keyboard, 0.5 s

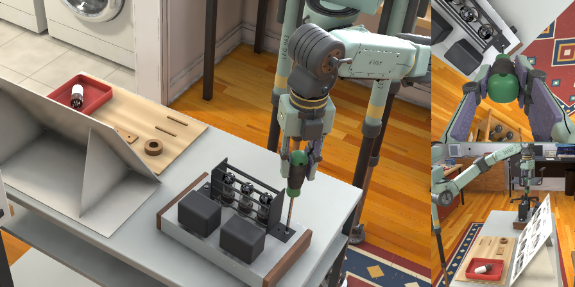R 184 806 883, 0 100 -1, 98 0 18, 31. Base. Camera 1037, 3 65 76, 100 -4 0

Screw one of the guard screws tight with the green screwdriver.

> a2 s1 q63 x12
